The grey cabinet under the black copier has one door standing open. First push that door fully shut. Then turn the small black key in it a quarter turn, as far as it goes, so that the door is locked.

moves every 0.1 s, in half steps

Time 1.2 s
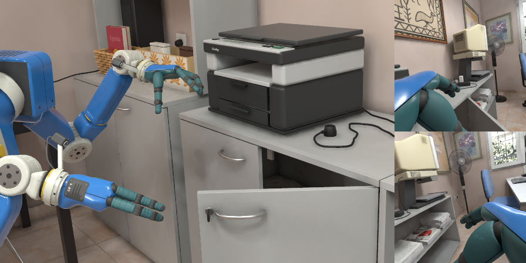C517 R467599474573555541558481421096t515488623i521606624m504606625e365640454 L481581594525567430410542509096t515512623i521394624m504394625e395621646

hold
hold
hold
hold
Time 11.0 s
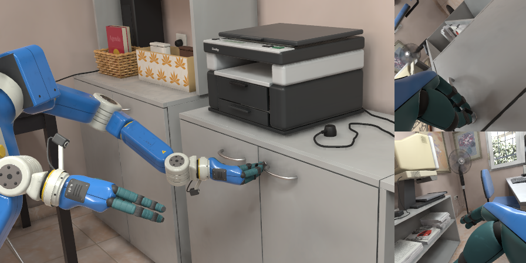C517 R467599473573555541558482421096t515488623i521606624m504606625e365640454 L531637609582499557443493582002t515462625i522445626m504445625e419600650

L500496500553500535500t505461478i497529485m501512493e540434505
L500496500569500545500
L500496500579500553500
L500496500587498559500m500509495
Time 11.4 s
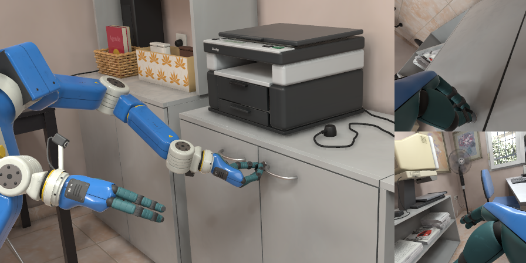C517 R467599473573555541558482421096t515488623i521606624m504606625e365640454 L531637609583499556450452572000t516460624i521446626m505447624e428586650

L502496500587498559500
L500496500587498559500
L500496500585498557500
L500496498575498549500
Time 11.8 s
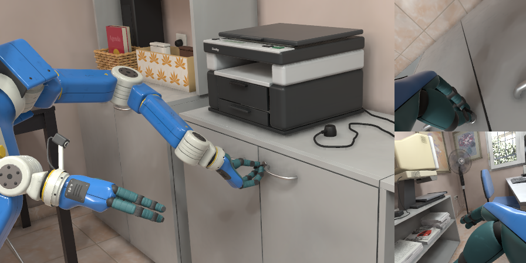C517 R467599473573555541558482421096t515488623i521606624m504606625e365640454 L531637609583499556485403521000t516460624i521446626m504446624e441579641

L500496498563500543500
L500496500546500531500
L500496500532500522500
L500496498518498512500
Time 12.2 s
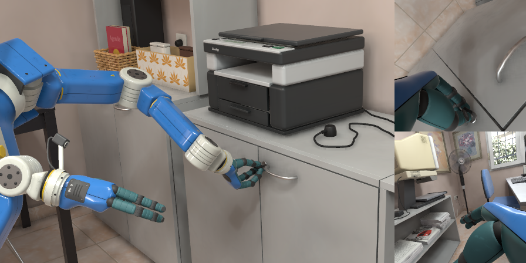C517 R467599473573555541558482421096t515488623i521606624m504606625e365640454 L531637609583500556508401487000t516460624i521445626m504447624e447579632

hold
L500496500502500500500
hold
hold
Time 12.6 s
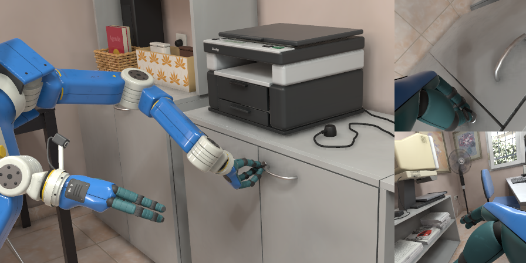C517 R467599473573555541558482421096t515488623i521606624m504606625e365640454 L531637609582500557511402484000t517460624i521445626m504447624e448580631

Lt501480492i499516494m501504498
L498498498t501500500i500501500m500501500
Lt500502500i500498500m500498500
L494496496t500504500i499496500m499496500
L484496492t499509500i500488499m500489500
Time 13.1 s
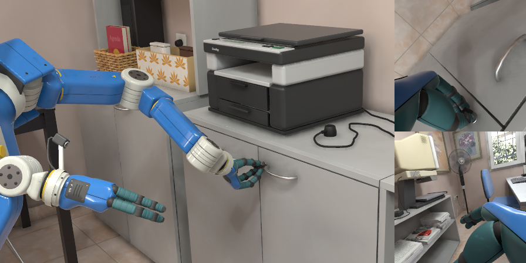C517 R467599473573555541558482421096t515488623i521606624m504606625e365640454 L530637609583500556511402484006t517464625i521441627m504444624e448580631

L472496484500502500500t498519499i499480498m500484500
L456496479496506498500t499514500i500486499m500486501
L444494471492514496500t499508500i500494500
L436494471488520494500i500501500
